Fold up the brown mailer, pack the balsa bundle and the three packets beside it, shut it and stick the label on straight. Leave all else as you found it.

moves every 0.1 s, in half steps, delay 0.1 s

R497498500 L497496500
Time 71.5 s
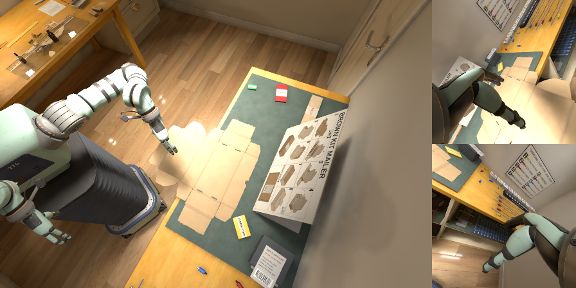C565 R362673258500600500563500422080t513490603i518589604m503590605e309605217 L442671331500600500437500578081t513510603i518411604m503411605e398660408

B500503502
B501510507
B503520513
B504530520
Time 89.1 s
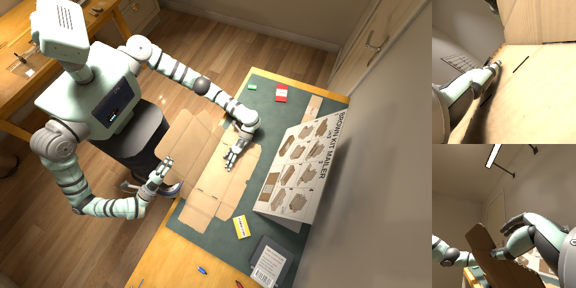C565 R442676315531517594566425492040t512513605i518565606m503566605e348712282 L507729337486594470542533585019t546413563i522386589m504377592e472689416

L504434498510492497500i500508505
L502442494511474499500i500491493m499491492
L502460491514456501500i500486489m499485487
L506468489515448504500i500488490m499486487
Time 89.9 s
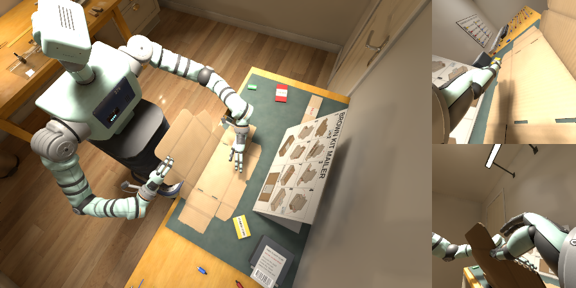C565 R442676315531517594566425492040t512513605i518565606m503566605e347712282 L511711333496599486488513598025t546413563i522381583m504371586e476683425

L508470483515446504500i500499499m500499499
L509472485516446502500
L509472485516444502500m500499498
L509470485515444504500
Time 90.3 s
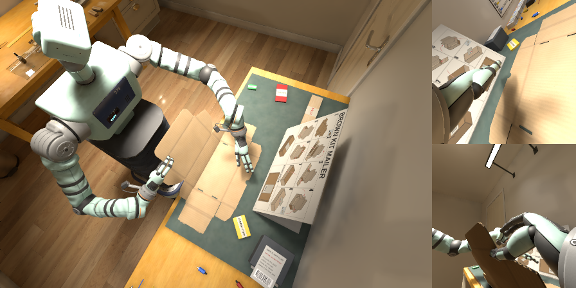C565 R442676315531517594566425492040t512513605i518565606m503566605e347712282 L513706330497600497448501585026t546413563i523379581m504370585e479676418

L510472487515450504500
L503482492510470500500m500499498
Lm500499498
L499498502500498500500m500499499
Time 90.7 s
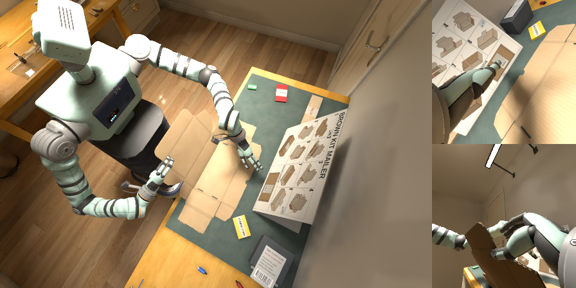C565 R442676315531517594566425492040t512513605i518565606m503566605e347712282 L515701328495600505425493566025t546413563i523379581m504372587e480672411

Lm500498497
hold
Lm500499499
Lt501500500i499507506m500502501
Lt504502501i498526513m500517510
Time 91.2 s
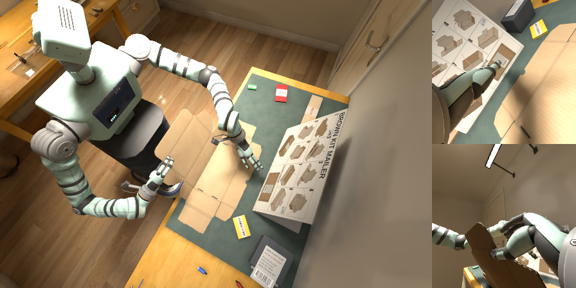C565 R442676315531517594566425492040t512513605i518565606m503566605e347712282 L515701328495600505425493566025t546413563i523380581m504372588e480672411

Lt506504502i497543510m500539513
Lt504504503i498540501m500548504
Lt504504502i499528494m500538496
Lt504503501
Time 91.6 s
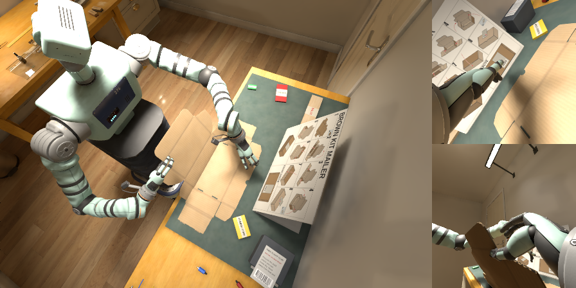C565 R442676315531517594566425492040t512513605i518565606m503566605e347712282 L515701328495600505425493566000t551416565i520420593m504409600e480672411

Lt503503501i500505498m500507496
Lt501502502
R496500505498500499500 L500500500
R482514514491498493500 L516516492500502500500
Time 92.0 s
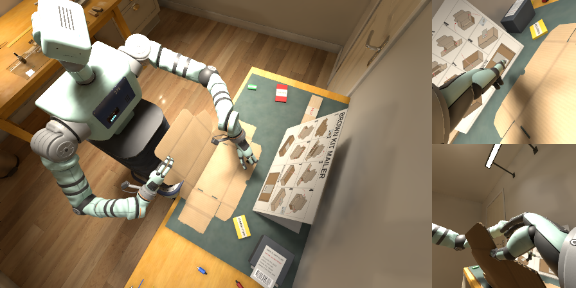C565 R442676315531517594566425492040t512513605i518565606m503566605e347712282 L515702328495600505425493566000t554420567i520432588m504429593e480672411

R469530524484496485500 L534534486
R462536529482496484500 L541542484
R462538529482496484500 L538540484498502499500
R463540527481494482500 L523524490
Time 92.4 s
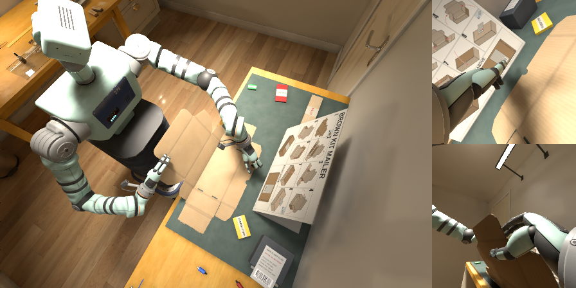C565 R436683320531525592558418502040t512513605i518565606m503566605e341715289 L523709324494600505426492567000t554420567i520433588m504429593e478672405

R465542526481494482500
R467544523481496482500
R470546522478496483500
R471548521478494483500
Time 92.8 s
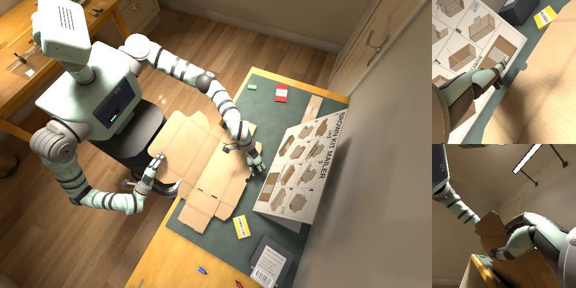C565 R428694325533533588546413516040t512513605i518565606m503566605e335716294 L525712323495600505426493567000t554420567i520433588m504429593e478672404

R474546518481494485500
R484526511489498491500
R495506504 L496496502
L485496509503500502500
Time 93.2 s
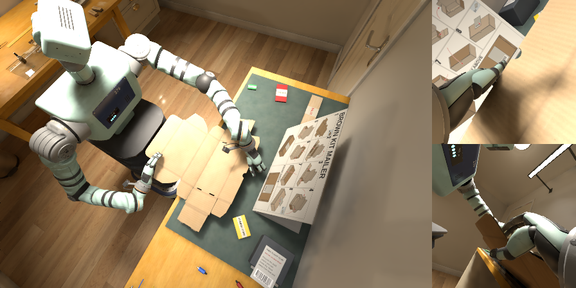C565 R424702328534540585537411527040t512513605i518565606m503566605e333717297 L525712323495600504426493567000t554420567i520433588m504429593e478672404

L475498516505500504500
L469498517505500504500
R498496503 L469500517504500505500
R495486504503500502500 L476506514504500505500
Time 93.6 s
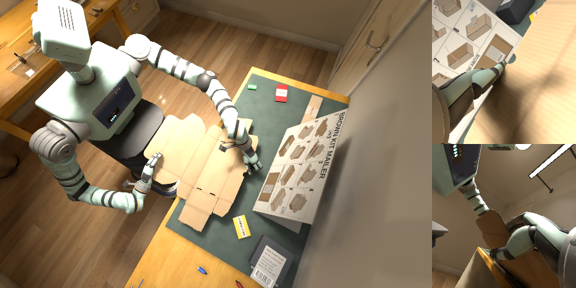C565 R424702328534540585537411527040t512513605i518565606m503566605e333717297 L519712326493599507426490567000t553420567i520433588m504429593e478674408

R492474507508502506500 L483514509505502504500t501500500
R491470508510504510500 L485516506505502504500
R489470507510504510500 L485516506504502505500
R489470507511502509500 L484516508502502504500
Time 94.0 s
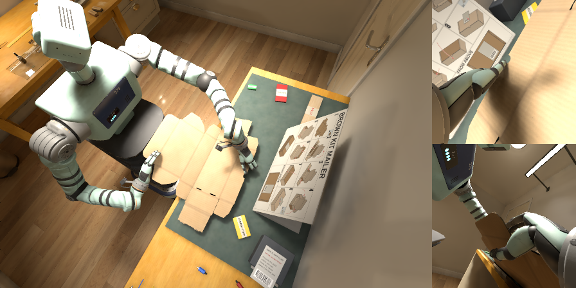C565 R423697329533537587543412521040t512513605i518565606m503566605e330716297 L516715328489599511427485567000t554420567i520432588m504429593e477676408

R491472508511502506500 L484514508503502502500
R495484506508502503500 L491508505
R498494503
R499496502500500500500 Li500500499
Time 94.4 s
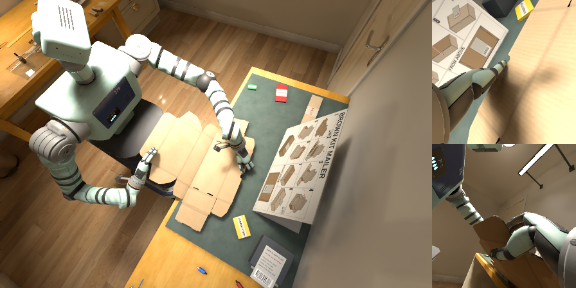C565 R421693330533533588547413515040t512513605i518565606m503566605e328716298 L513718329488598512428483567000t554419567i520432588m504429593e477678409

hold
R501496498502500501500
R514482485507498508500 Lt499500500
R527466473513498513500
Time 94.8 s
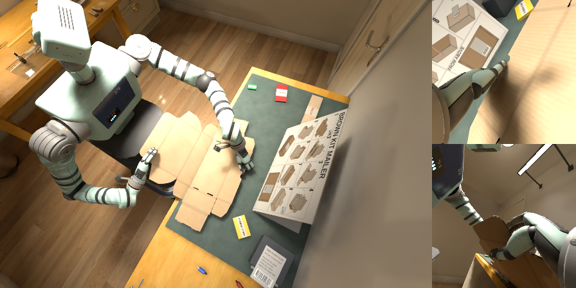C565 R422692329532532589548413514040t512513605i518565606m503566605e330715296 L513718329488598512428483567000t554419567i520432588m504429593e477678409

R531460466516498515500 Li499500500
R531462466516496515500 Lt499500499
R530462465517498514500
R525464464516500512500 Lt501500500i500500501
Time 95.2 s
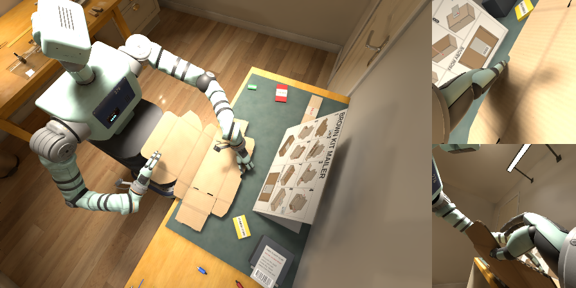C565 R428685322527526593556418507040t512513605i518565606m503566605e336714289 L513718329488598512428483568000t553419567i519432588m504429593e477678409

R520468462513504513500
R512474459511504511500t500504500i500497500m500497500 Li501501500
R490486444t500506500i500494500m500495500 Li501501500
R473496431498500499500m500495500e491494493
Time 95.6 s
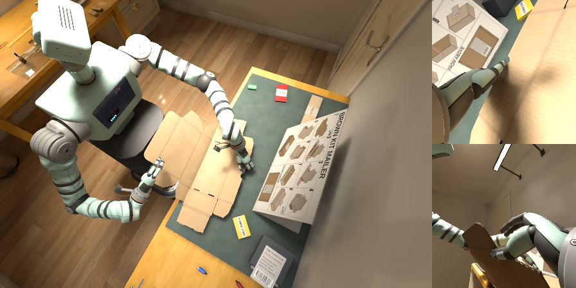C565 R433678312526518595564424497037t512514605i518564606m503564605e339710281 L513718329488598512428483567000t555419567i519432588m504429593e477678409

R478504434491498495500t500506500i500494500m500495500e508498493
R495512445482492494500t500506500i500494500m500495500e532496485
R524514463465486490500t500506500i500494500m500495500e562482460
R549516480450482489500t500506500i500494500m500495500e581464439
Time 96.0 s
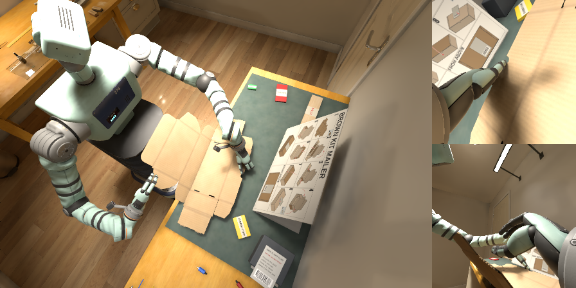C565 R430680298523527593561421508023t512521605i518556606m503558605e345709277 L513718329488599512428483567000t554419567i520433588m504429593e477678409

R561518487445478490500t500506500i500494500m500495500e591454439
R567518492445478490500t500506500i500494500m500495500e596448448
R569518493443480489500t500506500i500493500m500495500e596446458
R568518494443480489500t500507500i500493500m500495500
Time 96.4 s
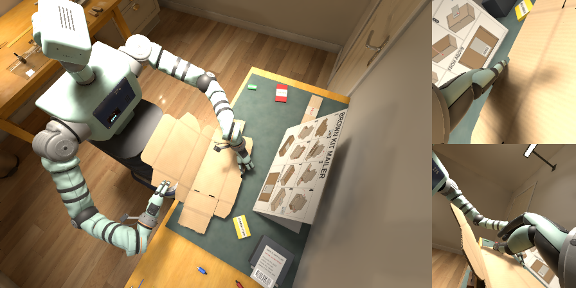C565 R444686294512561578550428549010t513528605i518549606m503552605e366698265 L514718329488598512428483567000t554419567i520433588m504429593e477678409

R566518496444480487500t500507499i500493499m500495500
R567518499444480487500t500506499m500495500
R562522508446482488500m500495499
R557526521452484490500t500502499m500499499
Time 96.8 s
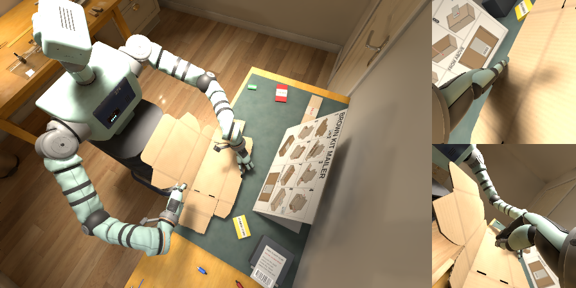C565 R460692292509587548533452581000t512534605i518543606m503546605e385687263 L513718329488598512428483567000t554419567i520433588m504429593e477678409

R551534542472490493500t501505498i500496498m500500499
R545540563490498497500i499496499
R539544576
R534546583i499496499m500499500
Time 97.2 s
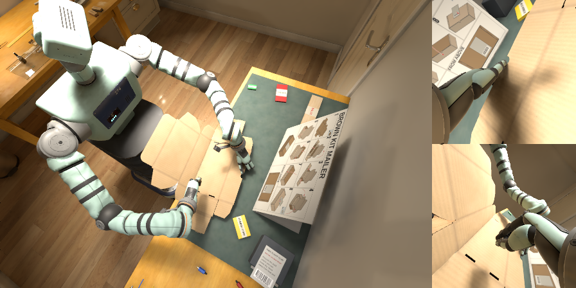C565 R471701301509594533526466590000t512536604i518543606m503545604e395689271 L513718329488598512428483567000t554419567i520433588m504429593e477678409

R531546580t501504499e530532559
R529546573
R520550556
R510552536
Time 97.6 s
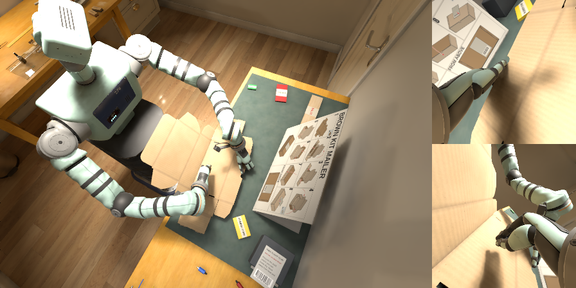C565 R478712317509594532526466591000t512535604i517542606m503544604e400695282 L514718329488598512428483568000t554419567i520433588m504429593e477678409

R502542517
R498532506t501503499i500497499 L497496500500498500500
R498526503t502515493i499487494m500495498 L499490504499492502500i500500499
R499522507t505527483i498477487m501490495 L500484510497486500500
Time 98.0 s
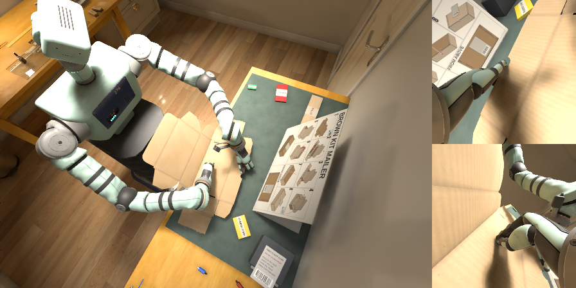C565 R479718319510594533526466590000t511540602i518544606m503545605e400696284 L513719329487598513427482566000t554419567i519432589m504429593e477678409

Rt507532476i498471482m501487492 L497480513498490499500i500501498
L491478511498496496500i499502498
L480474512492498491500i499504498
Rt508530478i498477484 L471472515487500485500
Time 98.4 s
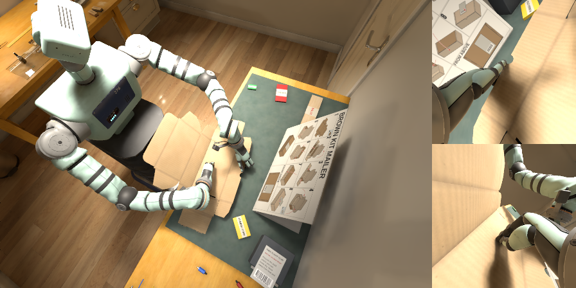C565 R480719320510594533526465590000t511543601i517538604m504544604e400697285 L512715331488599510423485562000t554419567i520429589m504429593e477678413

Rm501488493 L464474517485500481500i499506497
Ri497477484 L460480519483500479500
Ri497477485 L457490520483500479500i500507497
Rt508528479 L457498520485500481500
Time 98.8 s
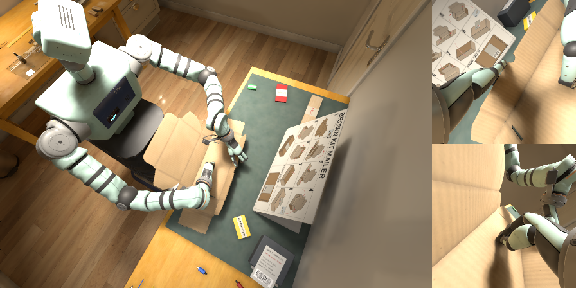C565 R480719320510594533526465590000t511545600i517538604m502544604e401697285 L504711334503600498422504562000t554419567i519430588m504429593e476684424

Rt506521486i498481489m502491496 L455506518486502482500i500507499
Rt504514492i499486492m502494497 L456512517488502483500
Rt502507497i500491495m502497499 L459518516492500491500
Rt501500501i501496497m501499500 L465520516497500498500
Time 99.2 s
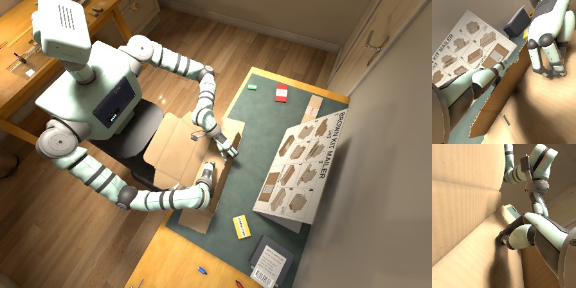C565 R479719320510594533526465590000t511547600i517539604m503543604e400697285 L496713338516598488424520561000t554419567i519432587m504429593e471690431

Rt501492504i503501500m500501501 L478514508
Rt501490504i504500501 Li501505499
Ri502501501 Li501505500
Rt498492502 L501500498
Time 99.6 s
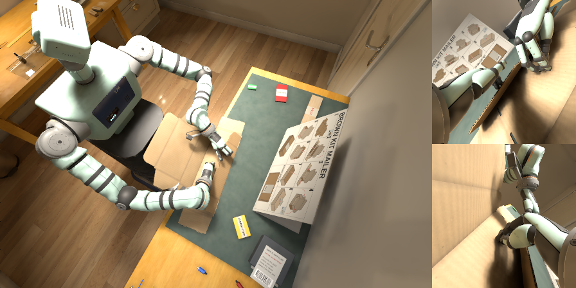C565 R480719320510594533526465590000t512545601i519539604m503544605e401696285 L493715339517598487424521561000t554419567i519433587m504429593e470692433

Rt498494501 L524488488505502506500i500504500
Ri501501501 L551476477512502514500i500503500
Rm500500501 L567482469522500524500i500500501
Ri502502501 L570492469527500531500i500499501
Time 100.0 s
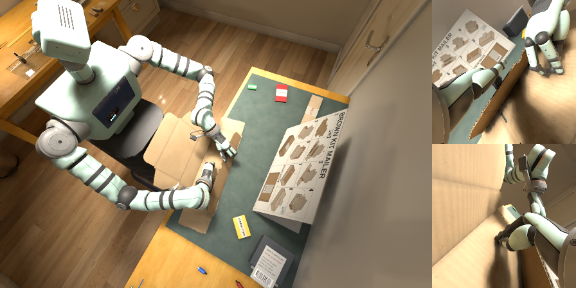C565 R480719320510594533526465590000t511543600i520539605m503544604e400697285 L501712336509599493423511562000t554419567i520437587m504429593e475685424

L566490478522500527500i500498501
L558480494514500518500i500497500
Rt497495502 L543470526507500508500i500497500
L531462552502500501500
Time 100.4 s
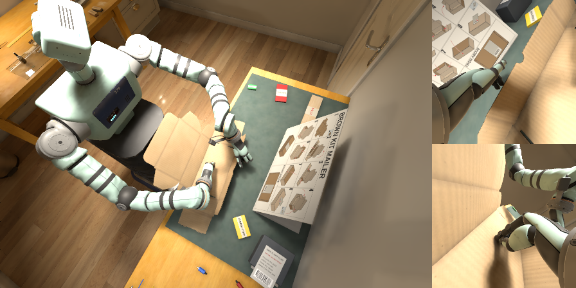C565 R480719320510594533526465590000t511542600i521540605m503544604e400697285 L513710333491599507423489562000t554419567i520435588m504429593e478677415

L526460564
Rt498496501 L523462558
L514476534
L504492511
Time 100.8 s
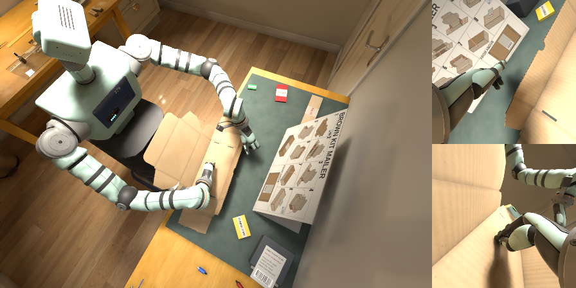C565 R480719320510594533526465590000t511542601i521539605m503544604e400697285 L519701346491599507423488562000t554419567i520433588m504429593e481673426

hold
hold
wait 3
L500498497
hold
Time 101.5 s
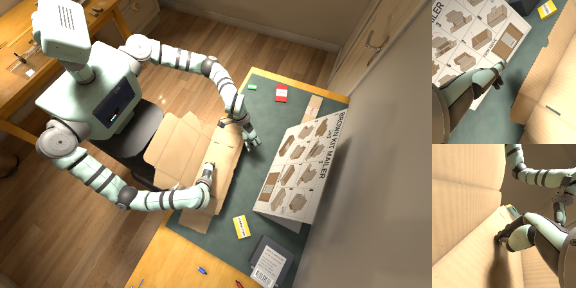C565 R480719320510594533526465590000t511542600i521539605m503544604e400697285 L520701347491599508423488562000t554419567i520433588m504429593e481672426

L498498499
hold
hold
L498498499 B500499502
R492516501 L497498498500502500500 B501496504
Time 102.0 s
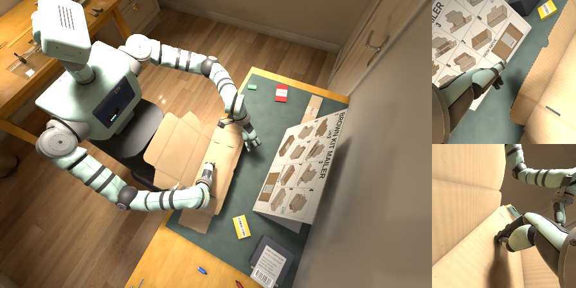C565 R480719320510594533526465590000t511542600i521539605m503544604e401697285 L520701347491599508423488562000t554419567i520433588m504429593e481673426

R490516503499502502500 B502494507
R489516501499504502500 L498498493502504501500 B503492509
R489516504500506500500 L496498495500506500500 B503489511
R488516506500506500500 L496496495500506500500 B504488514
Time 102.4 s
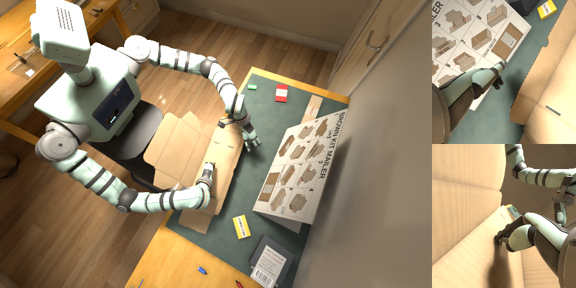C565 R480719320510594533526465590000t511542600i521539605m503544604e401698282 L520702347490599508423488563000t554419567i520433588m504429593e479673425

R486516505499506502500 L496496495500506500500 B504487515
R488516506499506502500 L498498496500506500500 B504486515
R488516506499506502500t498496501 L497498498 B504486515
R488516506499506502500 L496498495500504500500 B504487515
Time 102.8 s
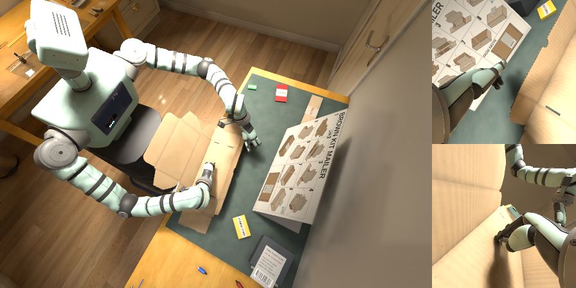C565 R480719320510594533526465590000t511542600i521539605m503544604e402700277 L520701347490599508423488562000t554419567i520433588m504429593e476673423

R488516506499506502500 L498498496500506500500 B504488514
R489516504499504502500 L498498499500506500500 B503489512
R491516505499504502500 L498498499500504500500 B503491510
R491516505 B502493507
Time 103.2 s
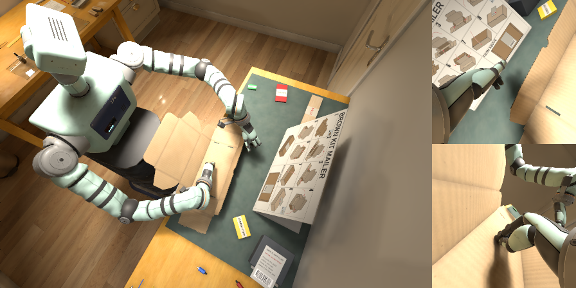C565 R480719320510594533526466590000t511542600i521540605m503544604e403702273 L520701347490599508423488562000t554419567i520433588m504429593e473673422

L500498500500502500500 B501495505
hold
hold
L499500502
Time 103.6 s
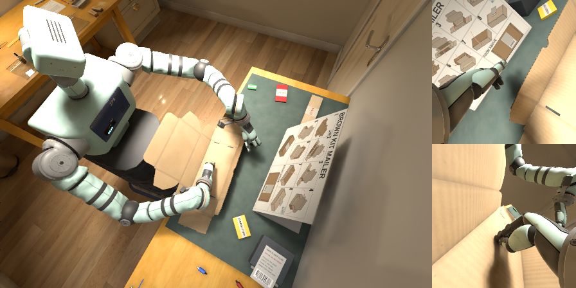C565 R480719320510594533525466590000t511542600i521540605m503544604e403702272 L520701347490599508423488562000t554419567i520433588m504429593e473673422

hold
hold
hold
R496506499500500500500 L500500500
R493514499 L503500500
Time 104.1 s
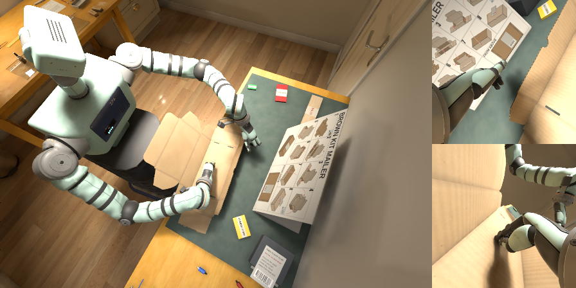C565 R480719320510594533525466590000t511541600i521540605m503544605e403702272 L520702347490599508423488562000t554419567i520433588m504429593e473673422

R493516499
L499498502
hold
L498498499
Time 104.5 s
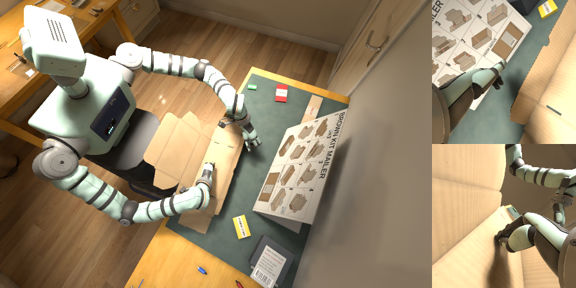C565 R479719320510594534525465590000t511541600i521540605m503545605e402702272 L520702347490599508423488562000t554419567i520433588m504429593e473673422

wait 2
Li500497502
Lt498498499i500485506m500492505
Lt495496498i501469507m500473508
Lt493495497i502458497m500457502
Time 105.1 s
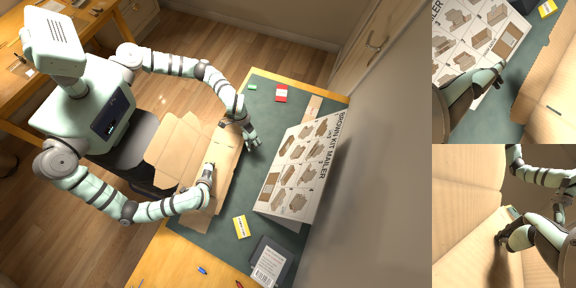C565 R479719320510594534525465590000t511541600i521540605m503545605e402702272 L520702347490599508423488562000t553418566i520417595m504419599e473673422

Rm501499500 Lt494495496i502467491m500457491
Ri500501500 Li501481489m500471488
Rt498497502 Li501492493m500484489
Lt499500501i499499500m500495495
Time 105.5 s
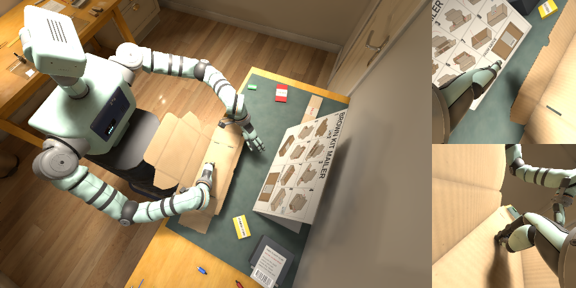C565 R479719320510594534525465590000t511541601i521540605m503545604e402702272 L520702347490599508423488562022t547413562i522383585m504374589e473673422

Lt501506506i495518514m499517511
Lt498518510i492545523m499561515
Rt498497501m500499501 Lt490529510i494566518m501584487
Lt479537503i498560506m502568463
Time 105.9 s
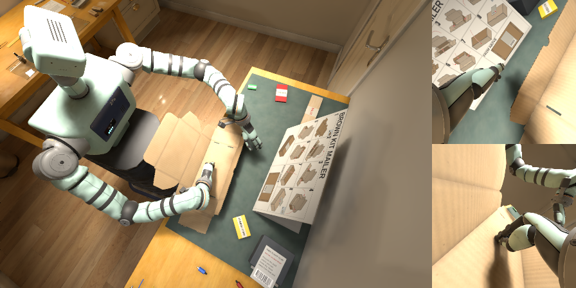C565 R479719320510594534525465590000t511541601i521540605m503545604e402702272 L520702347490599508423488562000t543428573i514422607m503432602e473673422

Lt477533496i500536498m502532461
Rt499496501 Lt482524496m501507480
Rm500500501 Lt490510496i500501500m501501493
Lt495504499i500501500
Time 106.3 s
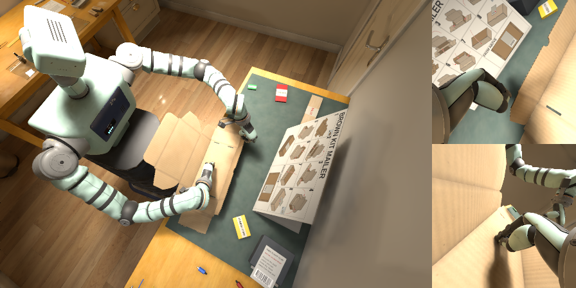C565 R479719320510594533525465590000t511541601i520540605m503545604e402702272 L520702347490599508423488562000t520460570i514457605m505463564e473673422

Rt501511494i499492496m500495498 L504496505494510495500t499501499m500500499
Rt504524485i497482490m501490495 L511494516481530488500t499502499
Rt506531478i495480487m501487493 L516494522475544483500i500503499
Rt505527481i495480487 L517494524472548481500t499501499
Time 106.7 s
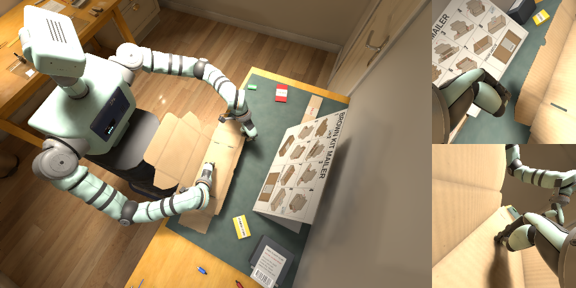C565 R479719320510594534525465590000t511550597i518537604m503543604e402702272 L522701350499600497436501577000t519462568i514458605m505463563e470676428

Rt505521485i498479486 L518498522472546481500
Ri498479486 L518504519472546481500
Rt504520485 L513522515477538484500
L507546511488520493500
